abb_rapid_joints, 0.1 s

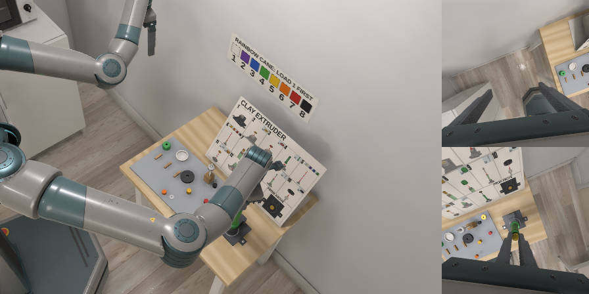R joints 79 50 -89 78 -96 82 -134, 679 -426 214, 0 0 -100, -31 -95 0, 17. L joints 66 -23 51 87 -64 -116 -50, 675 308 310, 0 0 -100, 0 -100 0, 128. Torso joints 806. Base. Camera 146 -857 1434, 39 44 -81, 85 -51 13
T_ROB_R: MoveAbsJ [79.4,50.4,-88.7,77.8,-95.5,81.7,-134.1], vmax, fine, tool0;
T_ROB_R: g_MoveTo 17.1;
T_ROB_L: MoveAbsJ [66.4,-23.5,50.9,86.8,-64.1,-115.6,-49.7], vmax, fine, tool0;
T_ROB_L: g_MoveTo 128.0;
Set_torso [806.0];
Set_base [0.0,0.0,0.0];

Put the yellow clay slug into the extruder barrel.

T_ROB_R: MoveAbsJ [78.8,50.3,-88.8,77.7,-95.7,81.2,-134.1], vmax, fine, tool0;
T_ROB_R: g_MoveTo 14.2;
